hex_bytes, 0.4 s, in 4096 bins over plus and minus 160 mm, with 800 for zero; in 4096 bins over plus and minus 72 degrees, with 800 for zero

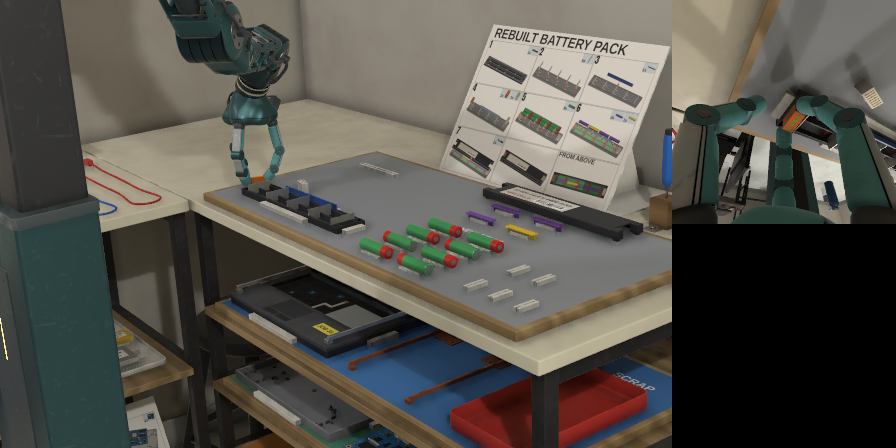R -188 547 1945, -3 99 -12, 57 -9 -82, 35, tips 0 -30 152, 21 12 155, -21 12 155. Base. Camera 594, -2 32 95, 100 6 0

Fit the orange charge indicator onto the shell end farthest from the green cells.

7E481D82B8908967FFC89800800800800800800800800800800800800
